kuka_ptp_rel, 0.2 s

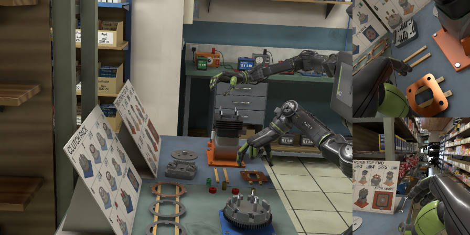R joints 56 84 -70 107 -165 -1 -74, 539 -324 214, 48 62 -62, 86 -17 49, 47, tips 15 16 124, 21 78 126, 4 78 126, -13 78 122, -28 80 109. L joints 41 44 -56 125 25 -91 66, 441 163 59, 1 0 -100, -100 -7 -1, 96, tips 15 9 124, 24 -102 125, 6 -103 126, -10 -40 66, -21 -39 60. Torso joints 464. Base. Camera 733 1591 611, 0 -96 -27, -100 -1 5

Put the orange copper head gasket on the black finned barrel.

R: PTP_REL {A1 0.31, A2 -0.10, A3 -0.21, A4 0.22, A5 0.02, A6 0.34, A7 0.00}
R: GRIP(46.8)
L: PTP_REL {A1 -0.13, A2 0.45, A3 0.22, A4 0.09, A5 0.21, A6 0.31, A7 -0.14}
